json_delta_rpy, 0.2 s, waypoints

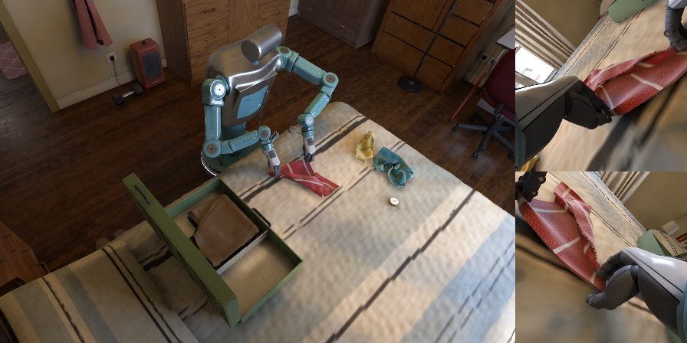R 538 -158 20, 3 -1 -100, 97 -25 3, 42, tips 15 18 124, 21 75 125, 4 75 125. L 612 30 41, 9 -3 -100, -93 35 -9, 0, tips 15 -37 125, 21 -52 126, 5 -51 126. Base. Camera 1235 -1018 1409, -42 45 -79, 66 75 7

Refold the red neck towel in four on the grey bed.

{"right": {"position": {"x": 0.0, "y": 0.0, "z": -7.0}, "thumb": {"thumb_x": 0.1, "thumb_y": 0.2, "thumb_z": 0.6}, "index": {"index_x": 0.0, "index_y": 0.2, "index_z": 0.0}, "middle": {"middle_x": 0.0, "middle_y": -0.1, "middle_z": -0.4}}, "left": {"position": {"x": -0.2, "y": -0.1, "z": 0.2}, "thumb": {"thumb_x": 1.9, "thumb_y": -19.6, "thumb_z": -7.0}, "index": {"index_x": -1.3, "index_y": 13.8, "index_z": -5.8}, "middle": {"middle_x": 0.3, "middle_y": 6.1, "middle_z": -3.0}}}
